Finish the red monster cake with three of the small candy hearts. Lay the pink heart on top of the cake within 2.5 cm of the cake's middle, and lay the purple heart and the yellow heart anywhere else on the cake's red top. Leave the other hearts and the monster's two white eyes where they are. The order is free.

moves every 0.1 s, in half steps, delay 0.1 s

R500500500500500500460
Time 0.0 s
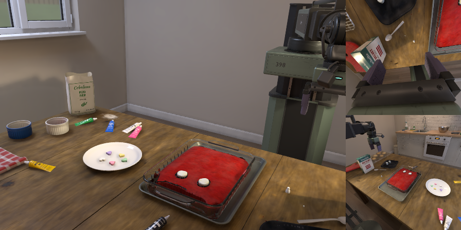C521 R591557401500600500415500552094e599508425

R485500505500500500460
R464500514500500500460
R437500524500502500500
R415500534500502500460
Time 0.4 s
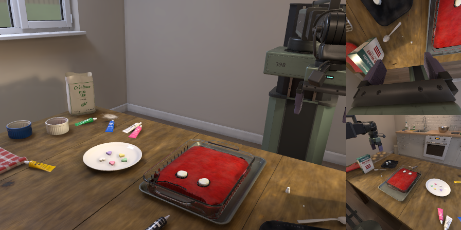C521 R586557403500600500415500552083e596508426

R403500538500502500460
R398500540500502500471
R398500540
R398500540501502503500
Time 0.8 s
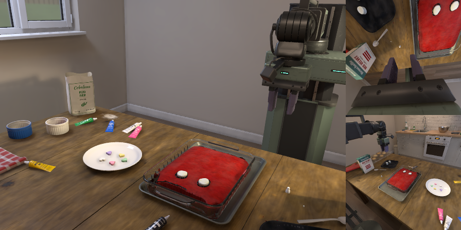C521 R564557411501600499416501554032e578508432

R399500538
R399500538
R398500540502502501500
R398500540
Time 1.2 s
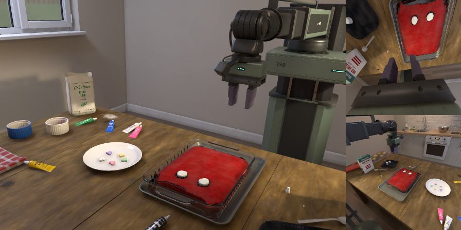C521 R541557420501600500416501555032e560508438

R399500538
R399500538499502502500
R398500540
R398500540502502501500
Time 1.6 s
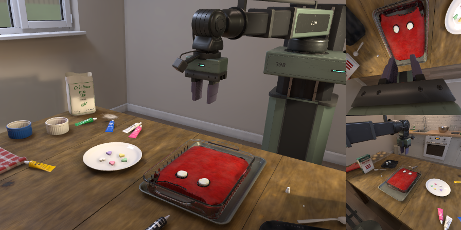C521 R519557428501600499417501556032e540508444

R398500540502504501500
R399500538
R398500540
R398500540
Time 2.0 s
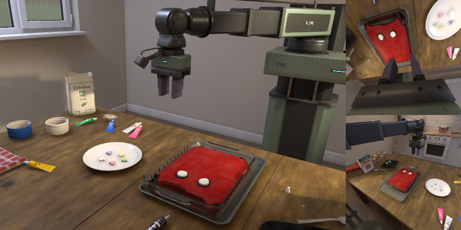C521 R496557437501600500418501557032e519508450

R399500538501502503500
R399500538
R399500538500502500500
R401500539500502500500
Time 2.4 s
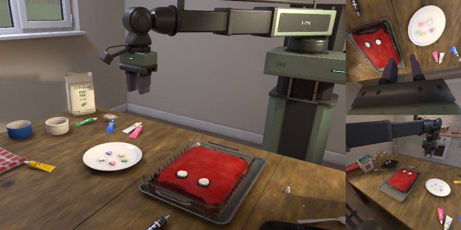C521 R473557445500600500418500558032e498508456

R410500535
R424500530502502501500
R446500521
R465500512
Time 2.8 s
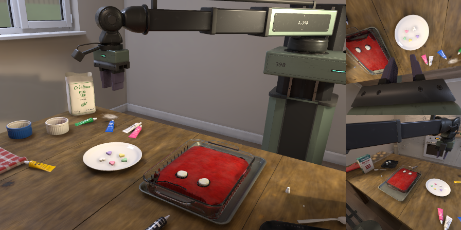C521 R455557452501600500419500559032e479508462

R482500508
R492500502
hold
hold
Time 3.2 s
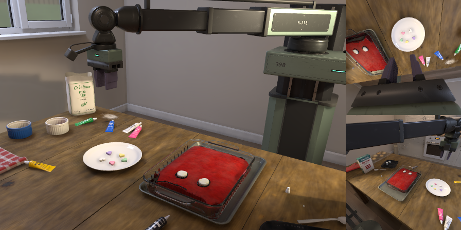C521 R451557454500600500419500559032e474508463

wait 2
R500506500
R500514500e501514503
R500524500e501524503
R500532500e501532503
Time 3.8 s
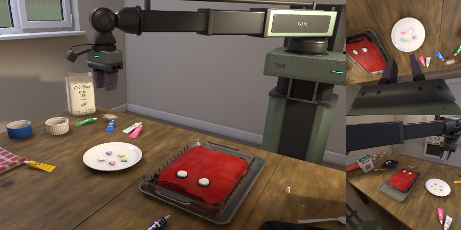C521 R451559454500600500419500559032e474510463

R500542500e502538501
R500550500e502542501
R500556500e502544501
R500556500e502542501
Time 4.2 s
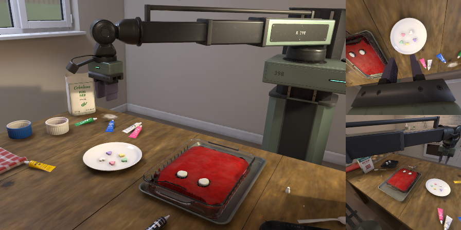C521 R451567454500600500419500559032e474518463

R500556500e502542501
R500556500e502542501
R500558500e502542501
R500556500e502542501
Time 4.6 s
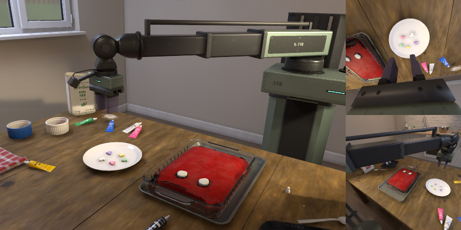C521 R451577454500600500419500559032e474528463

R500556500e502542501
R500556500e502542501
R500556500e502542501
R500556500e502542501
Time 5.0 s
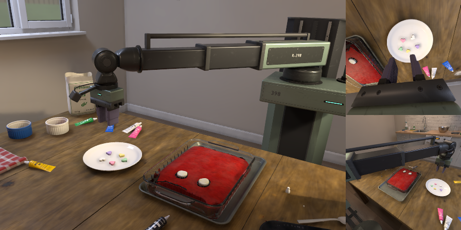C521 R451587454500600500419500559032e474538463

R500554500e502542501
R500556500e502542501
R500554500e502542501
R500556500e502542501
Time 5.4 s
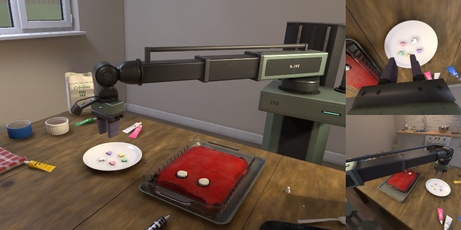C521 R451597454500600500419500559032e474548463

R500556500e502542501
R500556500e502542501
R500554500e502542501
R500556500e502542501
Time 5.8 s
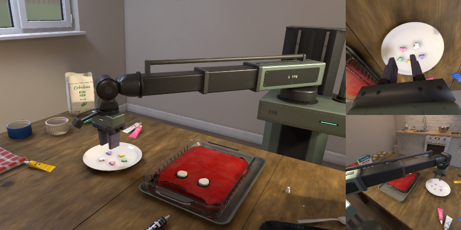C521 R451607454500600500419500559032e474558463

R500552500e502542501
R500546500e502542501
R500536500e502536501
R500520500e502520501
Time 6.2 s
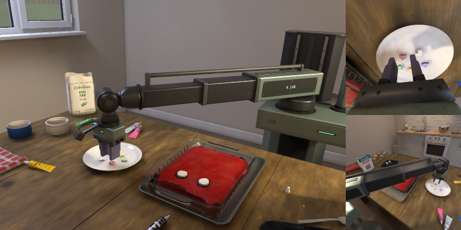C521 R451617454500600500419500559032e474568463

R500506500e502506501
hold
R500500500
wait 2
R503500502
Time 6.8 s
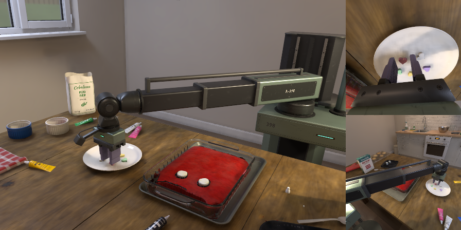C521 R451620454500600500419500559032e474571463

R505500503
R503500502
hold
hold
R500504500
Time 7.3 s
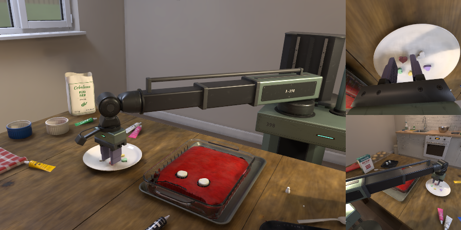C521 R452620454500600500419500559032e475571463

R500512500e502512501
R500520500e502520501
R500518500e502516501
hold
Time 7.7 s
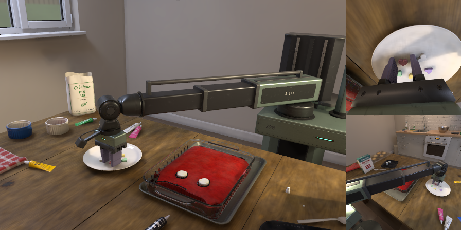C521 R452623454500600500419500559032e475573463

hold
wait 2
R500500500500500500468
hold
hold
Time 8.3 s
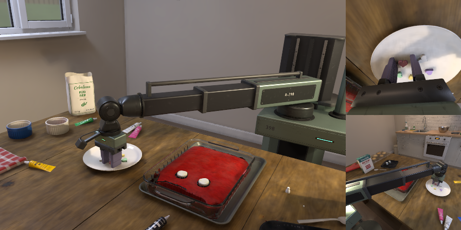C521 R452623454500600500419500559032e475574463

hold
hold
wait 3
R500496500
R500484500e502484501
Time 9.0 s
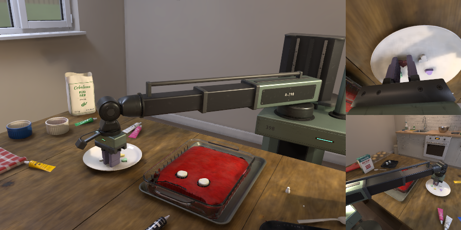C521 R452623454500600500419500559019e475574463

R500466500e502468501
R500452500e502458501
R500448500e502456501
R500450500e502458501
